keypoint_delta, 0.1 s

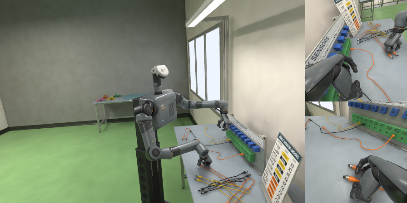R 313 834 1341, -34 89 30, 88 19 43, 12, tips 17 26 108, 26 66 109, 6 44 75, -13 40 67. L 544 647 1569, -42 90 12, -46 -32 83, 12, tips 17 -26 107, 26 -66 109, 6 -44 75, -13 -41 67. Base. Camera 849, -2 22 98, 100 9 0

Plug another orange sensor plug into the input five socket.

R496515504503500502495499498t500500500i501500500m500500500r500500500 L501500499497499504501502497t500501500i500500500m500500500r500500499 B500500500
